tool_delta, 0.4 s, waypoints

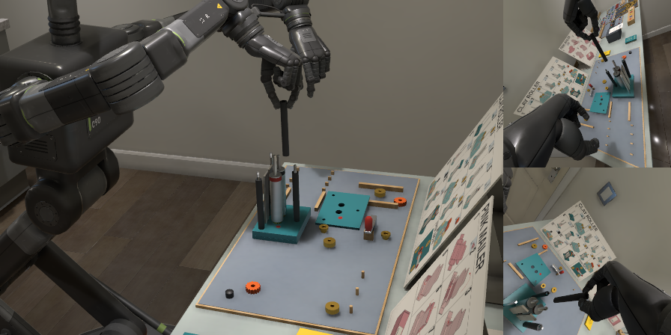R 35 511 1298, 0 97 -24, 99 -4 -15, 3, tips 15 33 124, 16 57 125, 6 45 63, -10 42 56, -22 42 51. L 92 576 1548, 0 100 0, -36 0 93, 24, tips 15 -19 124, 15 -74 126, 6 -43 74, -10 -40 66, -21 -39 60. Base. Camera 821, -3 45 89, 100 6 0

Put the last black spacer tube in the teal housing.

R569465497500500499497t501509498i501492497m500500500r500500501l500500500 L500500500500500500501t500500500i500500500m500500499r500500500l500500500 B500500500
